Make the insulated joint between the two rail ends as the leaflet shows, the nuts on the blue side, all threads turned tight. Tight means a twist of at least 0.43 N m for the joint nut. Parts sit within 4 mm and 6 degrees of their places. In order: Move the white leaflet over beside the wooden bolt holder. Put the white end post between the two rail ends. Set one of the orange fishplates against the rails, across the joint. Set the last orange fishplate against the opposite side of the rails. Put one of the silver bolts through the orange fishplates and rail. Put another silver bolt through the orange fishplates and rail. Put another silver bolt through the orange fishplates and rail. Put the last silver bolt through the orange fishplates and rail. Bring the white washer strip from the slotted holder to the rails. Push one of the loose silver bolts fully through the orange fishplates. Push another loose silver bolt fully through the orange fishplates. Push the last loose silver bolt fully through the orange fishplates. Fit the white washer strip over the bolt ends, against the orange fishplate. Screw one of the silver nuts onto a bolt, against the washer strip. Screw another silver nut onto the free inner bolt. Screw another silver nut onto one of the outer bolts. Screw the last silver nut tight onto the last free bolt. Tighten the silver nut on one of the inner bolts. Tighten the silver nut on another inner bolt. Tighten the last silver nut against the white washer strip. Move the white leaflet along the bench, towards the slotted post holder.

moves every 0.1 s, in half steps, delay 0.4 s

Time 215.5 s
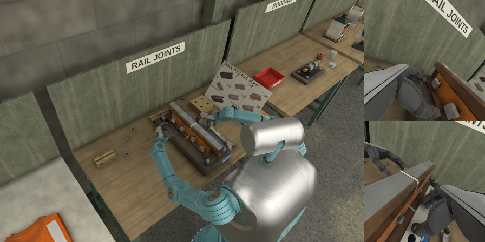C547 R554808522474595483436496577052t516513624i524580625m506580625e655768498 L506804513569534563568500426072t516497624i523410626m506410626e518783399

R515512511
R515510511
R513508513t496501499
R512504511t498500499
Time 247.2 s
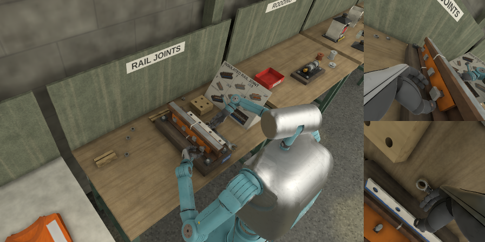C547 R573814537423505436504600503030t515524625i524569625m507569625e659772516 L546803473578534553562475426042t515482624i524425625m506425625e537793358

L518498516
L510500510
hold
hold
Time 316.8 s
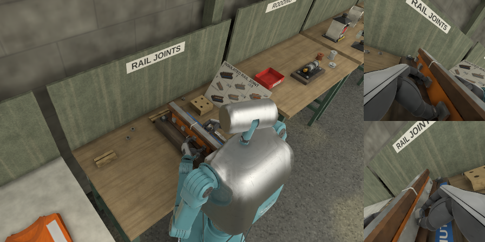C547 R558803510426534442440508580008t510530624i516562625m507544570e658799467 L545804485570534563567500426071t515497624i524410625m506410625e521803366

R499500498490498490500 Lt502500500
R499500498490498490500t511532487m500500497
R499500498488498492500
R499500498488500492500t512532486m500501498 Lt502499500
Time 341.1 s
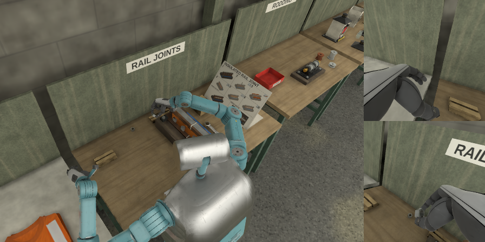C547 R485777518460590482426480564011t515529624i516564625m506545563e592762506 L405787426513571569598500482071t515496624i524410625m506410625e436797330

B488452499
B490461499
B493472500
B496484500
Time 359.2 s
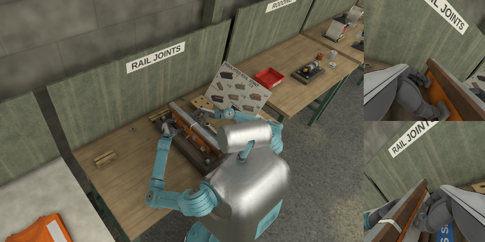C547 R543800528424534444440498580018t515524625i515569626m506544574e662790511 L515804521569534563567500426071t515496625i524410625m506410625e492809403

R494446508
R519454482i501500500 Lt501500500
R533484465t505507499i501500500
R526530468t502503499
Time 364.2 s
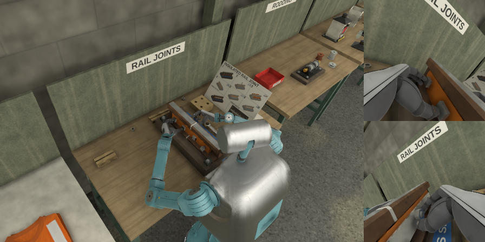C547 R542803529420532449441479578014t514525625i515565626m506544574e660799506 L515804521569534563568500426071t515496625i524410625m506410625e492809403

R497500500475500479500t505532487i506469485
R498500501471502474500m500500497
R498502501470502473500i506470486m500500497
R498500501468500474500m500500497
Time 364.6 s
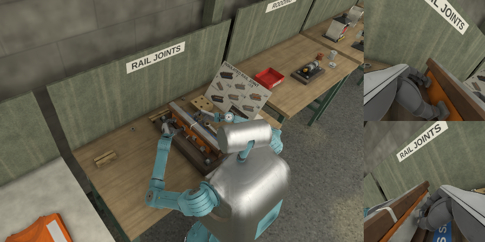C547 R542803529421533448441482578010t514528625i515563626m507544574e660798506 L515804521569535563568500426071t515496625i524410625m506410625e492809403

R498502501470500476500m500500497
R498500501479500481500t507529489i505473488m500500497
R500500500486500486500t506521493i503480493m500500497
R500500500490500490500t507522493m500500497 Lt501500499
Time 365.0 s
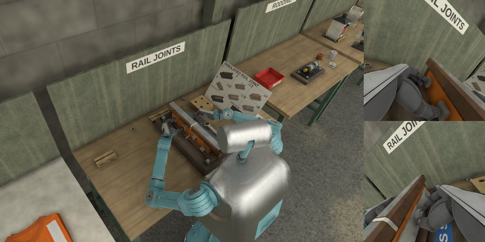C547 R541803529426534442440507580008t512529624i516561625m507544570e659789512 L515804521569534563568500426071t515496625i524410625m506410625e492809403

R500500500490500490500t507525492i504477491m500500497
R500500500490500490500t507527490i505474489
R500500500488498492500t507530488i505471487m500501498 Lt501500500
R498502501480498485500t508532487i506470486
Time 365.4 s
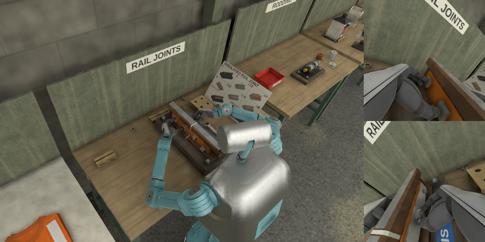C547 R541803530431534436443529577009t512529624i515561625m507544566e657786515 L515804521569534563568500426071t515496625i524410625m506410625e492809403

R498502501475500479500
R500500500479500481500
R500500500486500486500
R500500500490500490500 Lt500499501
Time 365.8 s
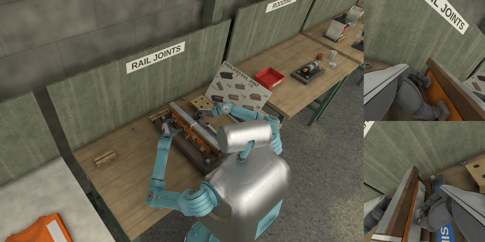C547 R541803530433533433445538574009t512529624i516562626m507544563e655785516 L515804521569535564568500426071t515497624i524410625m506410625e492809403

R500500500490500490500
R500500500488500492500
R500500500487500490500t511532487
R500500500482498484500
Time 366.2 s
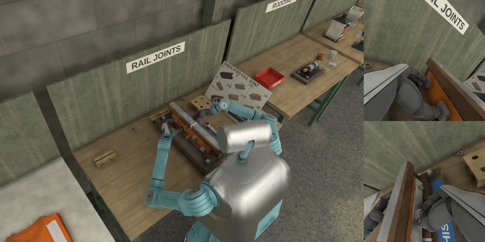C547 R541803530437531429451555567009t511529624i516561625m507545563e651784518 L515804521569534564568500426072t516497624i524410625m506410625e492809403

R500502500475498479500
R500500500482500484500
hold
Rt513532487i505472487
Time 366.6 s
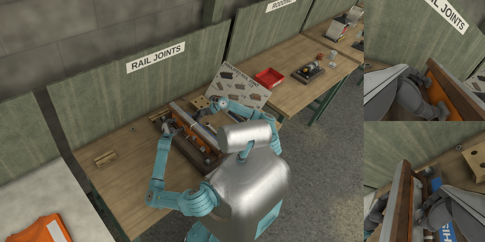C547 R541803530439529427455563563009t511529624i516561625m507545563e649783519 L515804521569534564568500426071t515496625i524410625m506410625e492809403

hold
Rt511525491i504478491
Rt504509498i501492498
Rt499499500i499501500
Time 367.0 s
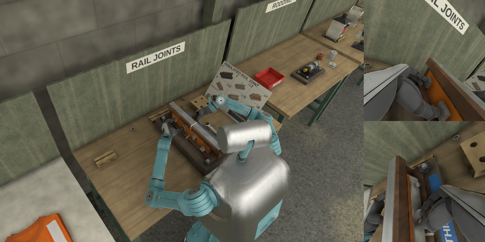C547 R541804530442527423461574555009t510529624i516561625m507545563e644782520 L515804521569534563568500426071t515496625i524410625m506410625e492809403

Rt498499500
Rt499498500i498501500 Lt500500499
Rt500498500i499501500
Rt501495499i499505499m500499502
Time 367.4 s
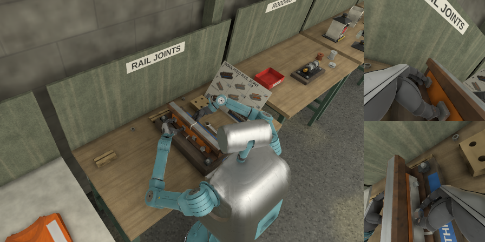C547 R542804530442527423462574555010t512528624i520561626m507545563e645782520 L515804521569534563567500426071t515496625i524410625m506410625e492809403

Rt503493500i499510499m500499506
Rt504495500i499510499m500498507
Ri499505500m500499507
Rt503500500m499500506 Lt500499501
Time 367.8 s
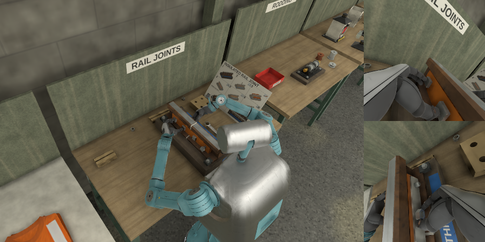C547 R541803530442526423461574555014t510526624i516564626m507545563e644782520 L515804521569535563568500426071t515497624i524410625m506410625e492809403

hold
hold
Rm500500501
Rm500500501
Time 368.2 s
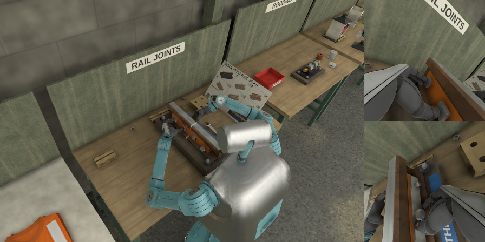C547 R541803530442526423461574555022t514521624i515573625m507543570e644782520 L515804521569535564568500426071t515497624i524410625m506410625e492809403

hold
R500500500503500503500
R502500499514500517500
R504500499528502534500e545510486
R504502499540502545500
R503502497546504553500
R502502496547504557500 Lt501500500
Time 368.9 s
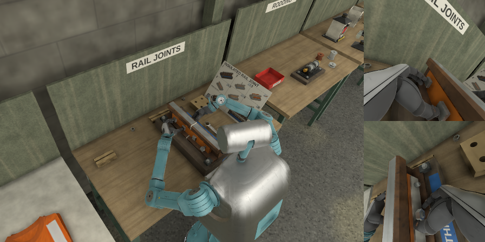C547 R541803530442526423461574555022t515521624i515573625m506543574e645783520 L515804521569534563568500426071t515496625i524410625m506410625e492809403

R503500495548502559500
R502502496548502556500
R500504497546504553500 Lt501501499
R502506499538504546500
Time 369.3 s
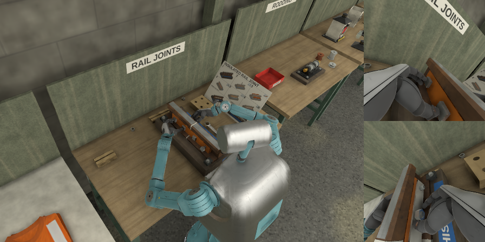C547 R541803530432527431444542572022t515521624i515573625m506543574e655787516 L515804521569534563568500426071t515496625i524410625m506410625e492809403

R502506499528504537500
R500502500515502521500
R500500500
Lt500500501
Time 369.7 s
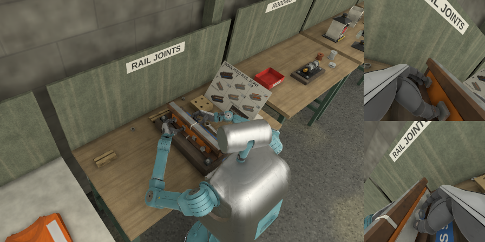C547 R542803529422521441439490578022t515521624i515573625m506543574e657803504 L515804521569535563568500426071t515496624i524410625m506410625e492809403

hold
Rt500502500i500498500
Rt500504500i500496500
R500500497502500499500
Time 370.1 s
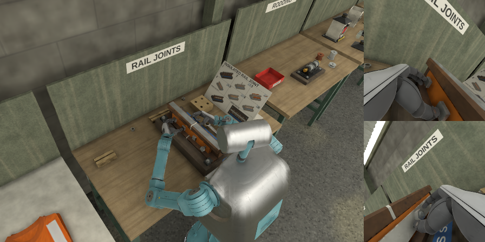C547 R542803530418515445443470577022t515521624i515573625m506543574e651814495 L515804521569535564568500426071t515497624i524410625m506410625e492809403

Rt500504500i500496500
Rt500504500i500496500
Ri500496500
Rt500504500i500496500
Rt500504500i500496500
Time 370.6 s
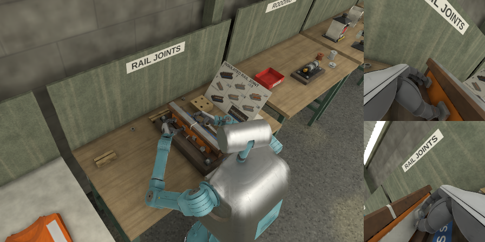C547 R542804529418515445443469576017t515524624i515570625m506543574e652814495 L515804521569534564568500426071t515497625i524410625m506410625e492809403

Rt500499500i500496500
Ri500495500
Rt501507498i501494498 Lt500500499
Rt502522494i503482494m500500498
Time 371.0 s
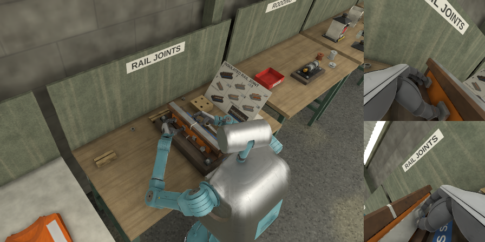C547 R542804529418515445443470576012t515527624i515566625m506543574e652814495 L515804521569534563568500426071t515496625i524410625m506410625e492809403

Rt504532488i505472488m500500497
Rt502524492i503479492
Rt502515495i502486495m500500497
Rt503519494i503483494m500500497
Rt503522492i503479492m500500497 Lt501499501
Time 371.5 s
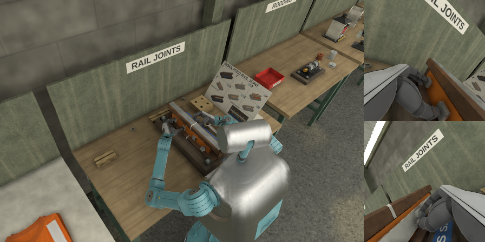C547 R542804529418515445443470576009t515529624i516563625m506543573e652814495 L515804521569535563568500426071t515497624i524410625m506410625e492809403

Rt502516495i502486495m500500497
Rt503517495i503485495m500500497
Rt503521493i503481493m500500497
Rt503523492i503479492m500500497
R500500500497500497500m500500497
R498500501488500489500t504526490i505476490m500501498
R498500501478500482500t505529489i505473488
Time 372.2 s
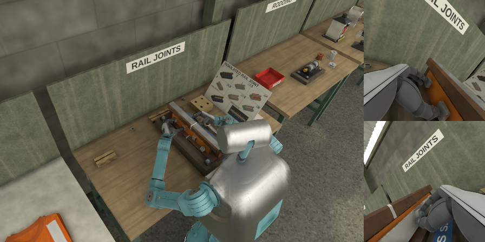C547 R542804529418515445443469576009t515529624i516563625m506543567e652814495 L515804521569534564568500426071t515496624i524410625m506410625e492809403

R498500501472500479500t505532487i503470486m500501499 Lt501500500
R498496501473500476500t506534485i498470484
R500500503475500476500t509534485i501470485
R500504503475500479500t513534485i503471485
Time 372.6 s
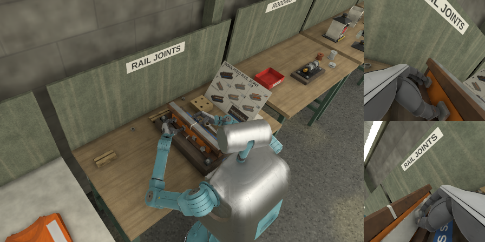C547 R542804529418516444442474577009t514530624i517563625m506544564e653812496 L515804521569534564568500426071t515496625i524410625m506410625e492809403

R501506502475500479500
R503506503478500479500e507454528
R503506503484500484500t517535485i504472487
R504508502491500489500
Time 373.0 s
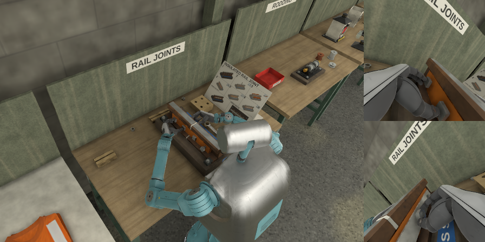C547 R542803529421518441440499580008t508530623i518561624m506545563e658800505 L515804521569534564568500426071t515496625i524410625m506410625e492809403

R504508502494500492500t519535484i504473487 Lt499500500
R504508502494500492500
R504508502492500494500t520536484
R504508502492498494500
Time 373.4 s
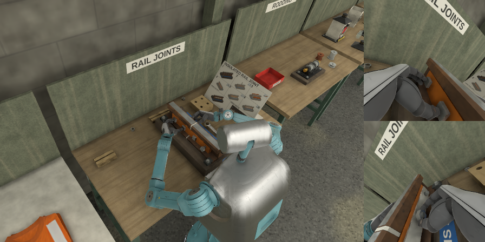C547 R541803529423518439441517579008t506529623i517560624m506545563e659792510 L515804521569534564568500426071t516496625i524410625m506410625e492809403

R504508502494498492500t521536484
R504508502494500492500
R500500500501500502500t522536483
hold
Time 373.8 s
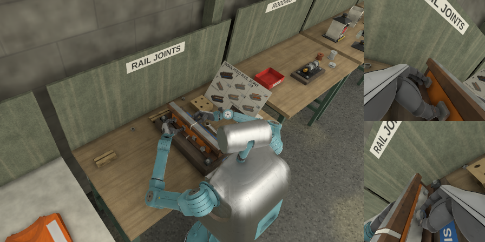C547 R541803529423518439442522579008t506530623i517560624m506545563e660791511 L515804521569534564568500426071t515496624i524410625m506410625e492809403

hold
Rt523536483i504473487 Lt501500500
hold
Rt515528490i502479491
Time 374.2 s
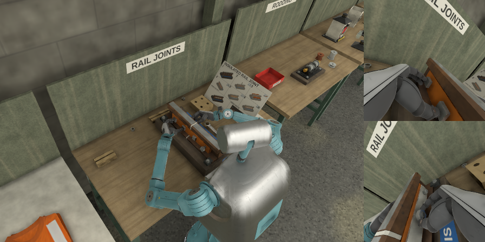C547 R541803529423518438442523578008t507530623i517560624m506545563e659790512 L515804521569534564568500426071t515496624i524410625m506410625e493809403

Rt507510498i500493498
R501502502t501500500i501500500
Rt502499500i501501500
Rt502499500i501502500
Rt501498500i500502500
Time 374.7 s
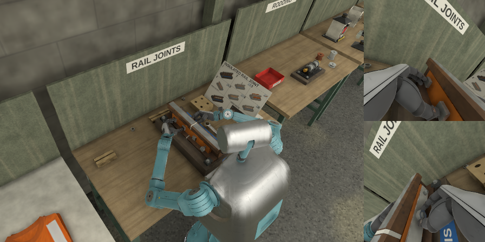C547 R541802529423518438442522578009t506529623i516561624m506545563e659791511 L515804521569535564568500426071t515496624i524410625m506410625e492809403

R500500500499500498500t502494500i500506500m500500502 Lt501500500
Rt506491500i499511500m500499506
Rt507494501i498511501
Rt506498501i499505501m500500506
Rt505501501i499500501m500500506
